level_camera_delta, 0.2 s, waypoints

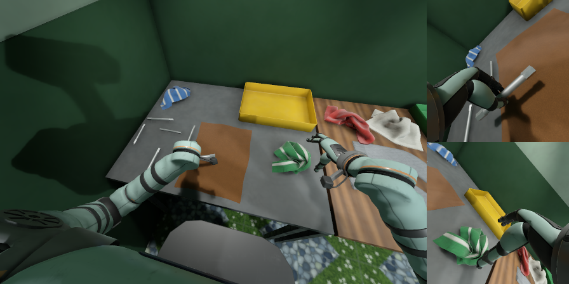R 313 440 261, 0 96 29, 0 -29 96, 81, tips 13 -10 103, 18 89 104, 3 90 105. L -86 542 316, -1 100 0, 14 0 -99, 12, tips 13 -25 105, 18 -48 106, 3 -50 105. Base. Head 14 49. Camera 1382, -2 81 58, 100 3 0

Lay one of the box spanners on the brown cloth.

R500500500t500500500i500500500m500500500 L525503495499517499488t502485496i499510497m500503499 B500500500 E499500
